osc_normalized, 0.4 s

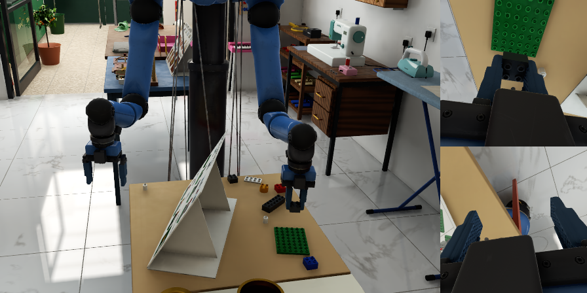R 591 -244 159, 0 0 -100, 0 -100 0, 94. L 592 330 112, 0 0 -100, 3 -100 0, 30. Base. Camera 1767 166 825, -91 -5 -41, -7 100 2

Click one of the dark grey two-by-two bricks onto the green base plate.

[-0.003, -0.003, -0.036, 0.000, 0.000, 0.000, -1.00, 0.003, 0.004, -0.039, 0.000, 0.000, 0.000, 1.00, 0.000, 0.000, 0.000]
